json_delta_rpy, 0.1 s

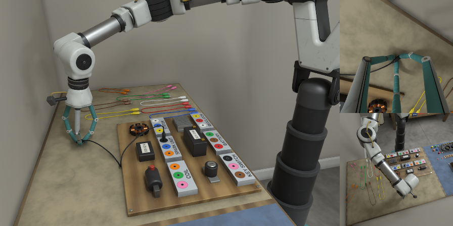R 651 -403 4, 9 -12 -99, -38 -92 7, 15, tips 0 -11 199, 15 9 200, -10 7 200. Base. Camera 785 384 474, -48 -76 -44, -85 53 0

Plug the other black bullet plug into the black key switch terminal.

{"arm": {"position": {"x": -0.2, "y": -0.3, "z": 6.2}, "grip": 0.00}}
